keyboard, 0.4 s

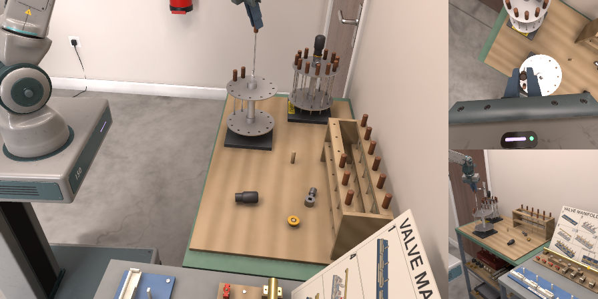R 86 352 1004, 30 94 16, 46 0 -89, 11. Camera 691, 0 61 79, 100 0 0

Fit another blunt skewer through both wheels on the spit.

> d1 f68 x11
